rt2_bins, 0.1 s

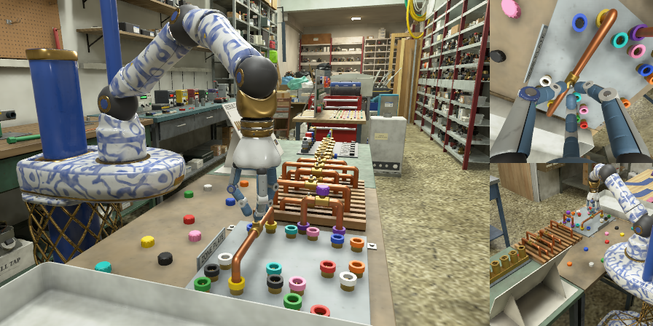R 560 -257 85, 0 0 -100, 100 -1 0, 14, tips 0 -17 147, 12 7 147, -12 7 147. Base. Camera 734 -857 338, -30 92 -24, 95 31 -1

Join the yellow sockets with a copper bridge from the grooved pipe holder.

0 128 128 128 128 128 128 246 128 129 128 127 127 128 129 128 128 128 128 128
